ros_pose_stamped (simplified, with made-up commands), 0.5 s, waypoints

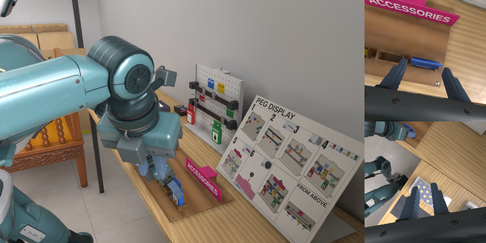R 306 -354 308, 25 34 -91, 79 -61 -1, 22. L 433 -101 70, 48 4 -87, 9 -100 0, 66. Base. Camera 196 -765 574, 34 85 -39, 93 -37 0
right_pose: {position: {x: 0.3063, y: -0.3539, z: 0.3077}, orientation: {x: -0.878, y: -0.428, z: -0.189, w: 0.099}}
right_gripper: {position: 0.0221}
left_pose: {position: {x: 0.4327, y: -0.1008, z: 0.0699}, orientation: {x: -0.967, y: -0.042, z: -0.251, w: 0.010}}
left_gripper: {position: 0.0661}
base: {forward: 0.0000, left: 0.0000, turn_left: 0.000}

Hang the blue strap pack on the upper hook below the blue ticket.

right_pose: {position: {x: 0.3062, y: -0.3538, z: 0.3077}, orientation: {x: -0.878, y: -0.428, z: -0.189, w: 0.099}}
left_pose: {position: {x: 0.4466, y: -0.1000, z: 0.0438}, orientation: {x: -0.967, y: -0.044, z: -0.252, w: 0.008}}
base: {forward: -0.0001, left: 0.0002, turn_left: 0.000}
